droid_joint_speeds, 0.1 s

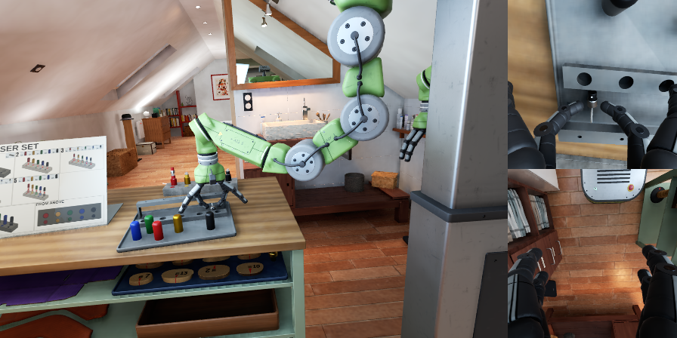R joints -9 -57 95 79 107 163 25, 356 -155 128, 0 0 -100, 0 100 0, 126, tips 18 -74 147, 18 74 147, -18 74 147, -18 -74 147. L joints 66 -7 48 72 59 -141 -88, 270 578 31, 9 2 -100, -20 98 0, 126, tips 18 99 132, 18 -101 130, -18 -20 146, -18 20 147. Torso joints 724. Base. Camera -585 448 369, 97 -1 -25, -3 -100 -7

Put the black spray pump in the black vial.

[0.00, 0.00, 0.00, 0.00, 0.00, 0.00, 0.00, 0.00, 0.000, 0.000, 0.000, 0.000, 0.000, 0.000, 0.000, 0.000, 0.000, 0.000, 0.000, 0.000, -0.01, 0.03, -0.11, 0.02, -0.10, 0.13, -0.09, 0.00, 0.000, 0.000, 0.000, 0.000, 0.000, 0.000, 0.000, 0.000, 0.000, 0.000, 0.000, 0.000, 0.000, 0.000, 0.000, 0.00]
